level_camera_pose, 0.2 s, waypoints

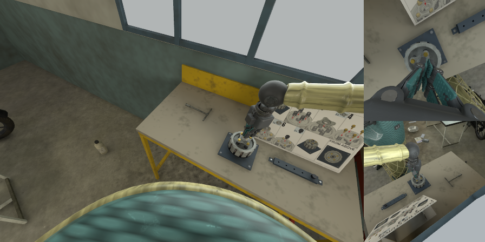R 302 570 396, 0 100 1, 25 1 -97, 2. Base. Camera 728, 0 77 63, 100 0 0
R575642349500600501525501403002 B500500500

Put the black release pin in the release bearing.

R587644343500600501525500403029
